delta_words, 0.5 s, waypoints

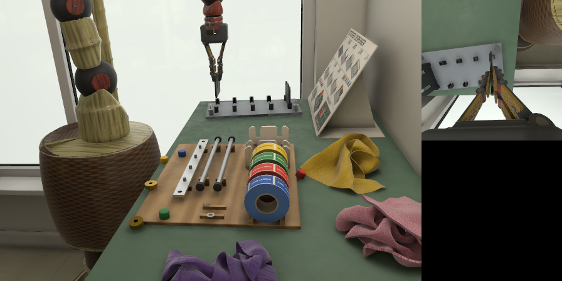R 1 309 1433, -1 100 -2, -99 0 13, 5. Camera 450, -3 36 93, 100 7 0

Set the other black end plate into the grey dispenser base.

R left 5 down 28 away 21 tipaway 1 ccw 4 close 5
